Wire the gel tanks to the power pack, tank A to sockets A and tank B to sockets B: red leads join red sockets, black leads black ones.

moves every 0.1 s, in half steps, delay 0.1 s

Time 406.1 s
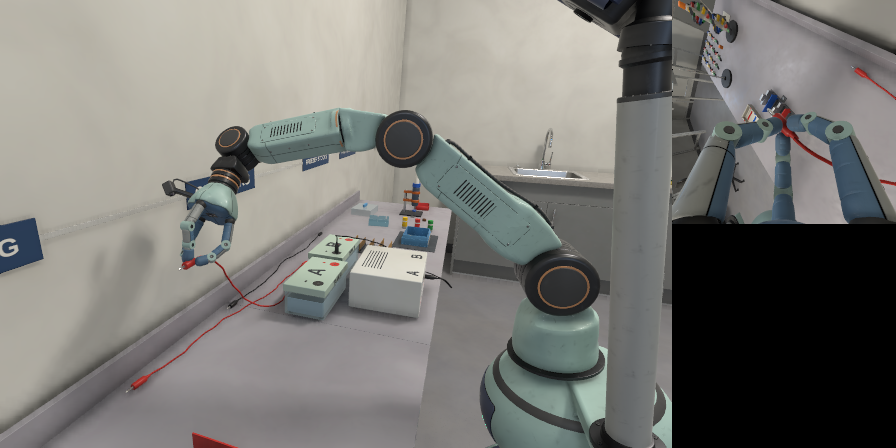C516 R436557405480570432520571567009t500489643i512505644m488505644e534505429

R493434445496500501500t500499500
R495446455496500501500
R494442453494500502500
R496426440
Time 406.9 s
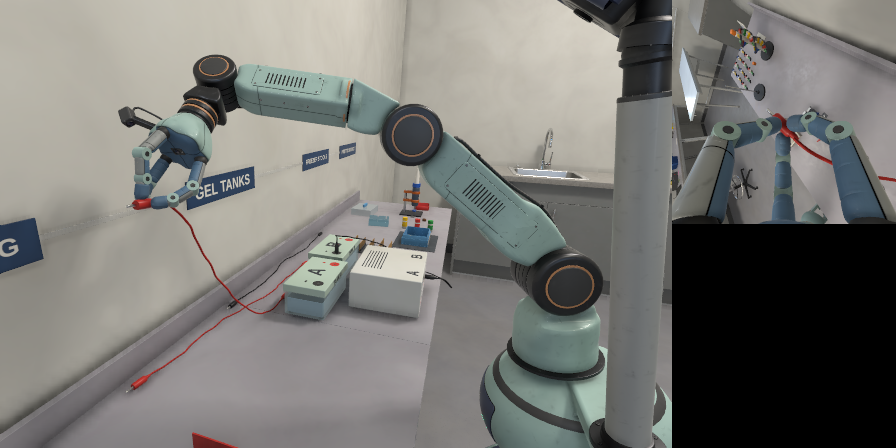C516 R434523377477565428520576562009t500488644i512505644m488506644e533504418

R525398432494514500500
R545400446492510496500
R566408464491508493500
R587438501490506491500
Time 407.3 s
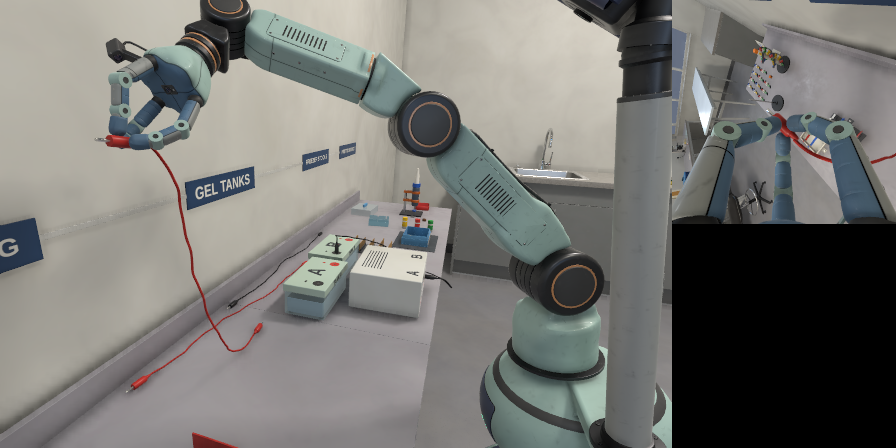C516 R440501362470562427526579556010t500488644i512505644m488506644e538498412

R602474536492504490500
R605506563492504488500
R599528577492502484500
R586546582494500483500
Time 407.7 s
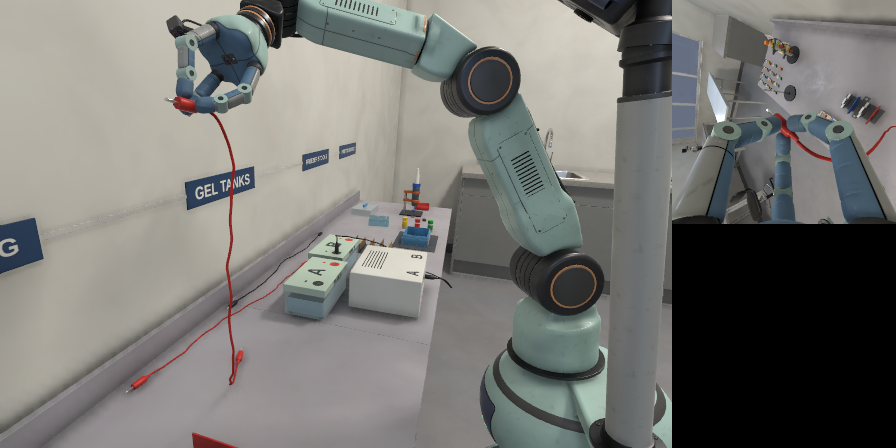C516 R461493368471558424534580549010t500488644i512505644m488506644e563481416

R579554585494498483500
R562548574497498484500
R547540560497500486500
R539538550498500488500
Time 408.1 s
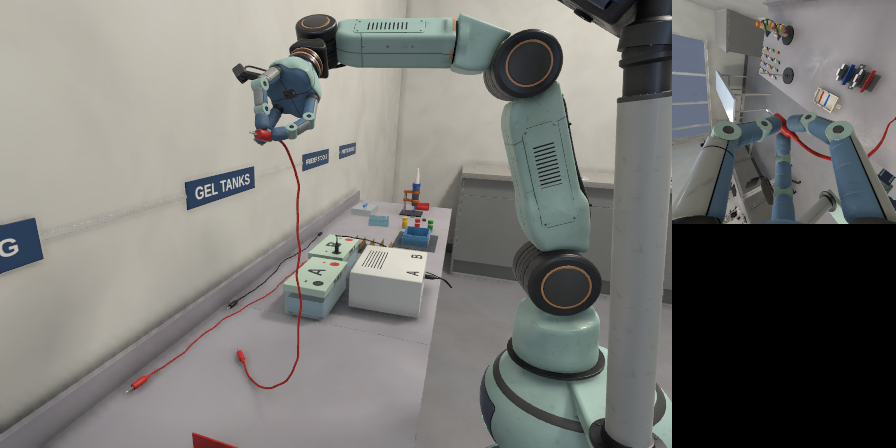C516 R478503385477557421543578545010t500488644i512505644m488506644e578475418

R540538552498500488500
R549546567499500485500
R561558582499502485500i487498494
R565564589499504485500m513500494
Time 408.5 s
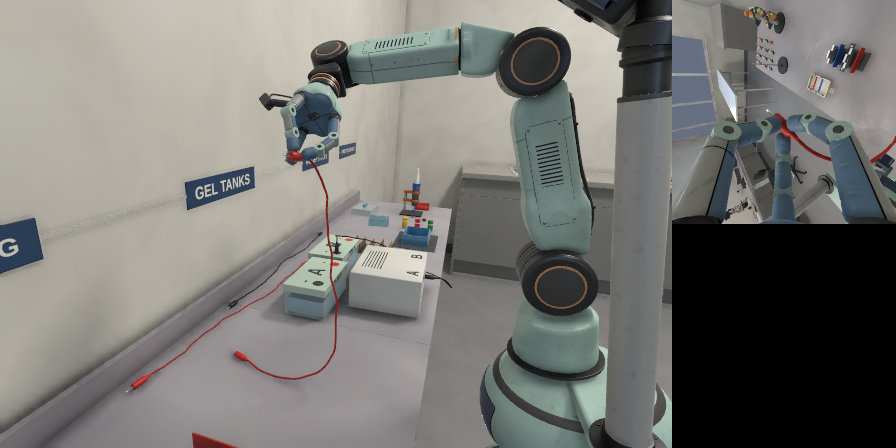C516 R487511398482557420550575543010t500488644i512505644m488506644e582474419

R568566591500506487500
R568564591501508491500t500499500
R567560589502508493500
R558550573502508495500t500504498i492497496m507496496
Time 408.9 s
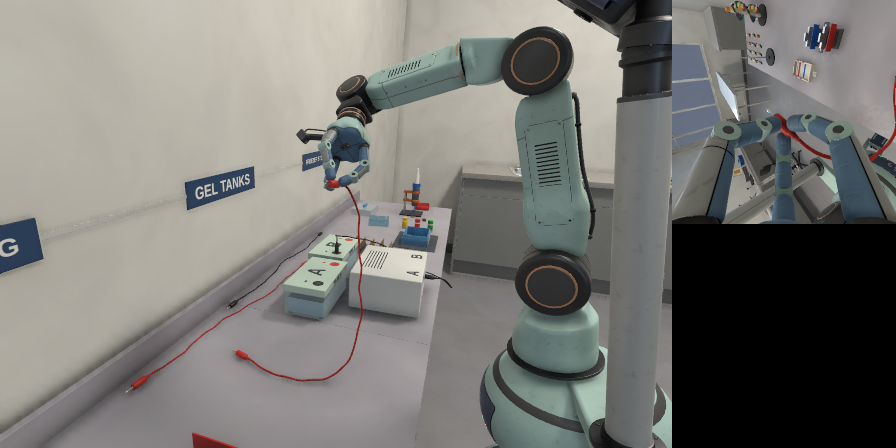C516 R504527420481558421559571538010t500488644i512505644m488506644e585473419

R545542561503510497500
R540534552504510499500
R541534551504510501500t500502499m509498496
R553542566505514502500t500501499i491498496
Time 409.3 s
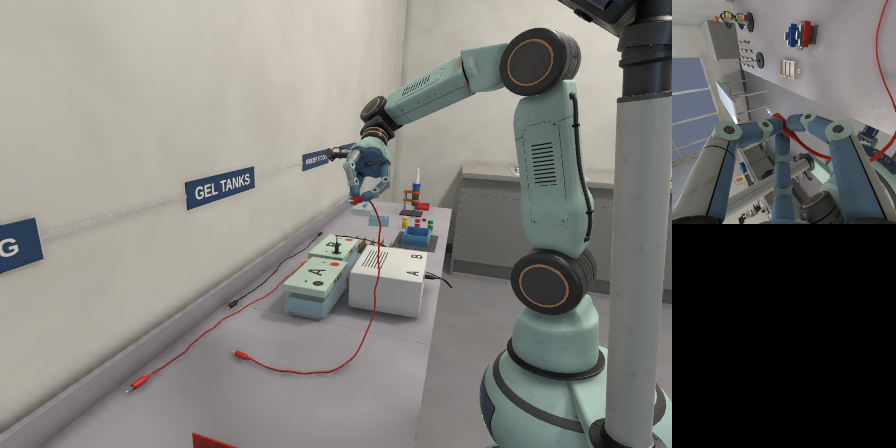C516 R514536433476559423563570534008t500490643i512505644m487505644e586473420

R567548582506520504500
R578550589507524508500
R583548590510526509500m509499496
R584542587512530511500t500501500
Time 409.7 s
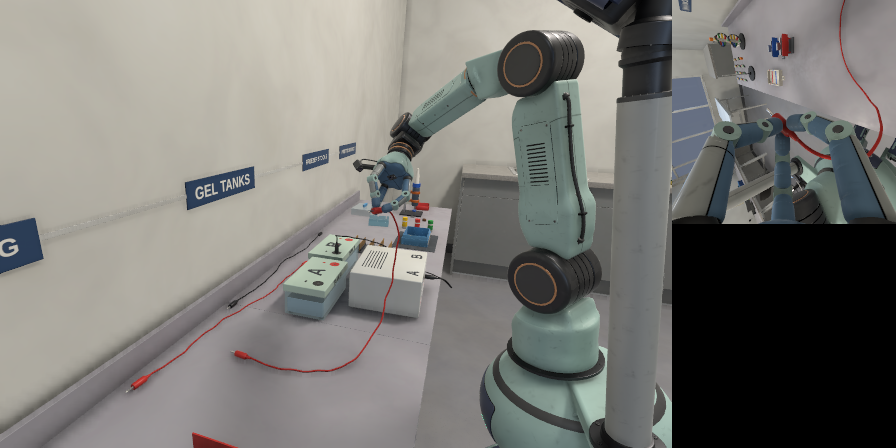C516 R529546451461560430564572527008t500490643i512505644m488505644e586473422

R586538586515532512500m510499496
R589534585519534512500
R589530583521534512500
R578526570518530509500i490498495
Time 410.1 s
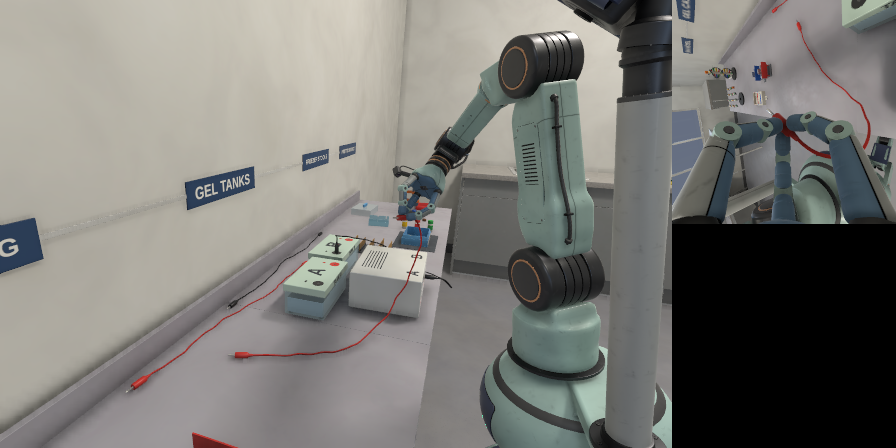C516 R548554471440562450562576519009t500490643i512505644m488506644e588473426

R562520555515524505500
R553518547514522504500
R551520548514522504500
R565528558518526504500i490499495m510499495
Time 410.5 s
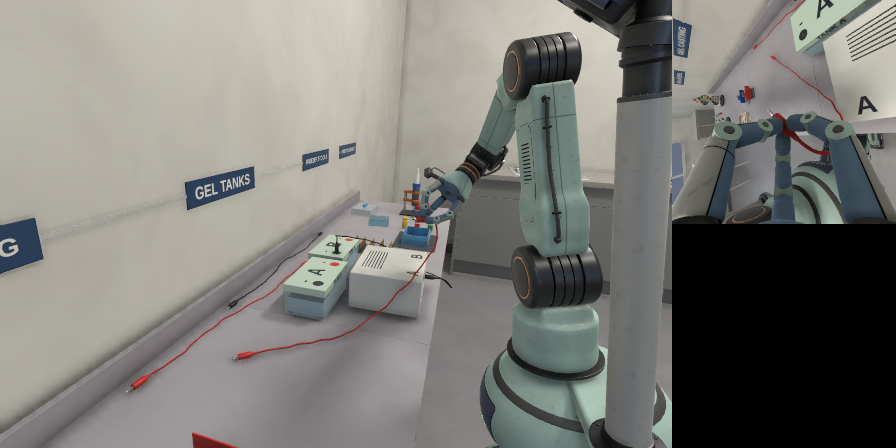C516 R560558482430563467562577516008t500490643i512505644m488506644e590474429

R576538566522532503500
R554528545515522501500
R521512516
R501502502502502499500
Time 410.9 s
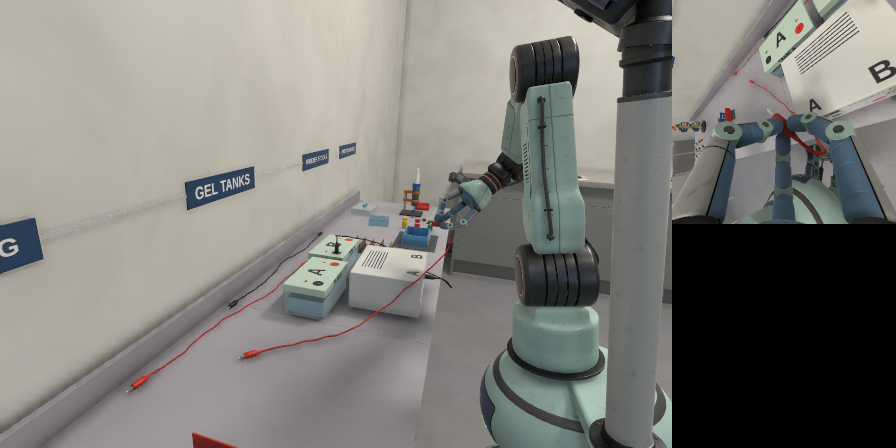C516 R574564495423563489562577514008t500490643i512505644m488506644e594474435

Rm511499495
R503502501501502497500
R525526523508512499500
R553556549517526500500i489499495
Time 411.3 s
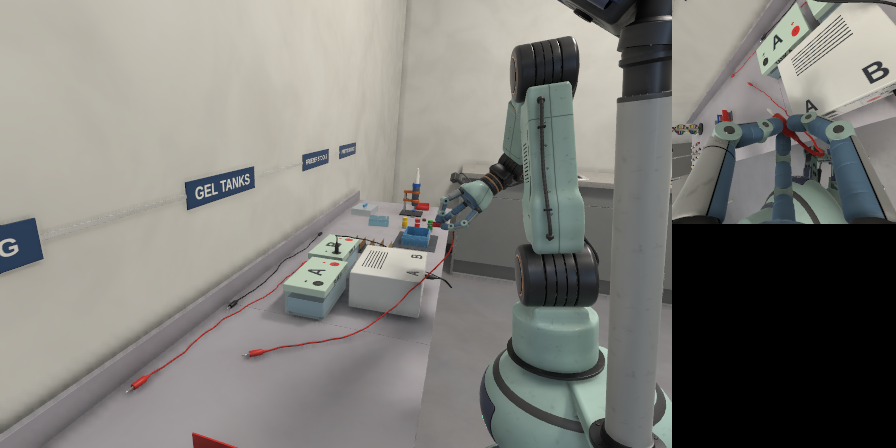C516 R574565496424564492563576514008t500490643i512505644m488506644e595475436

R563584558521534499500t500499500
R553598549522534496500
R533594533518528496500m511499495
R518582521511522496500
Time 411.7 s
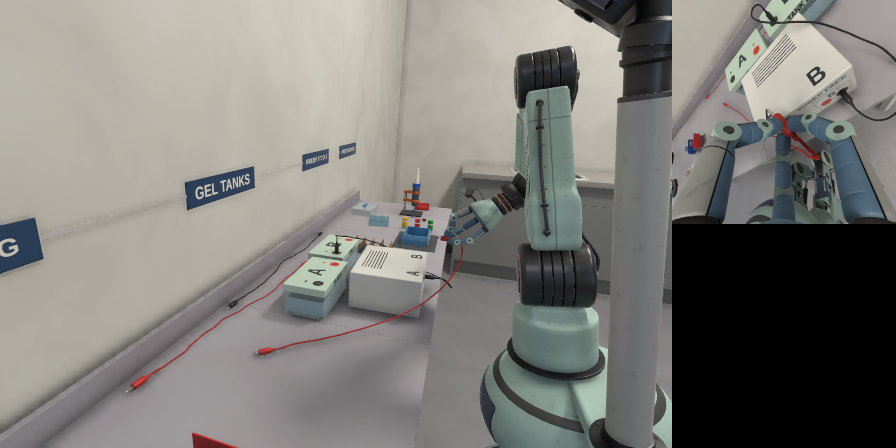C516 R586584507425564519566575510009t500489643i512506644m488506644e603479448

R510572516509518495500t500502499i492497496m508497496
R509570514509518495500
R504588511509520497500
R498608511509522497500
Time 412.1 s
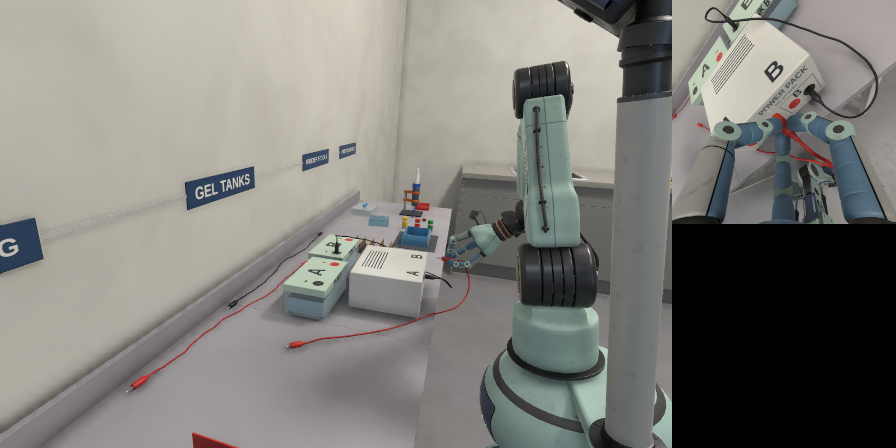C516 R589601511430564534569572505008t500490642i512505644m488505644e608485461

R496598508507518495500
R497568503503512497500i491498496
R496536501
hold
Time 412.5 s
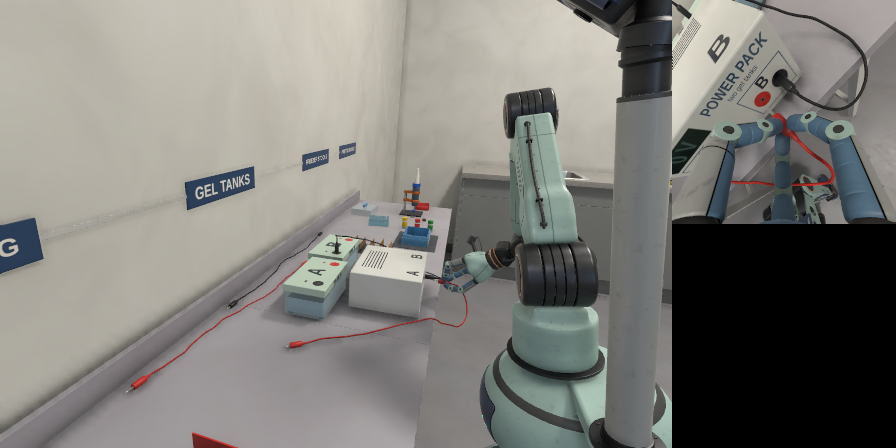C516 R588619513436563543570571500008t500490642i512505644m488505644e610495474

R500500500
Rm509498496
Ri491498496
Rt500507497i484494491m516494491
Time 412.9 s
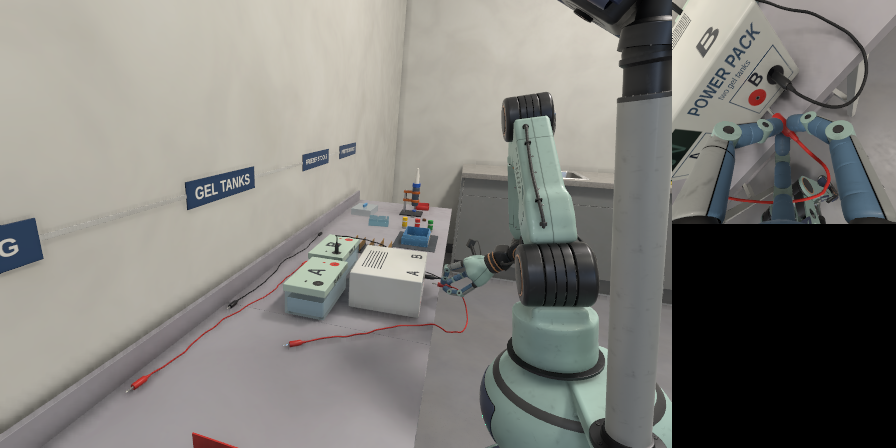C516 R588620513436563544570571500008t500490642i512505644m488505644e610495474

Rt500509495i482493489m518493489
Ri482493489m519493489
Ri482493489
Rt500505498
